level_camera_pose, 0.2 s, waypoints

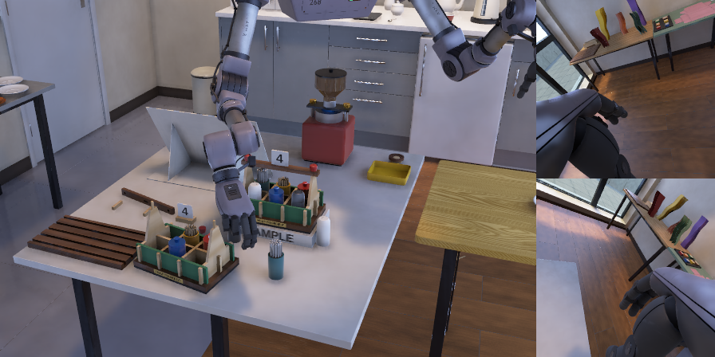R -65 758 1219, 0 100 -1, 41 -1 -91, 49, tips 15 15 124, 23 79 125, 5 79 126, -11 40 66, -27 38 59. L 647 488 1399, -18 98 4, -12 -6 99, 96, tips 15 12 123, 26 -105 124, 5 -106 125, -16 -106 122, -40 -102 103. Base. Camera 966, 0 44 90, 100 1 0
R484689555500600499541499409049t500500500i500500500m500500500r500500500l500500500 L662622600482598504488494599096t500500500i500500500m500500500r500500500l500500500 B500500500

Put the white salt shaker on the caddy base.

R484689555500600499541499409050i501500500m500501500r500500499 B441422605
